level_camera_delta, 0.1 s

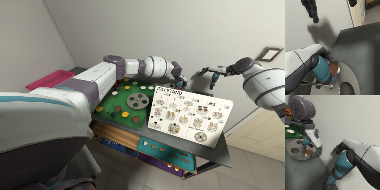R 501 436 625, -6 98 21, -27 -21 94, 119, tips 21 -14 152, 30 130 154, 6 130 154. L 344 576 695, -5 100 1, -90 -4 -44, 46, tips 21 -25 153, 33 -92 154, 9 -91 154. Base. Head 42 43. Camera 630, 0 69 73, 100 0 0

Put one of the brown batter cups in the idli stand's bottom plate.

R500500501t500500500i500500500m500500500 L501503500500500502485t501484497i499510498m500508498 B500500500 E500500
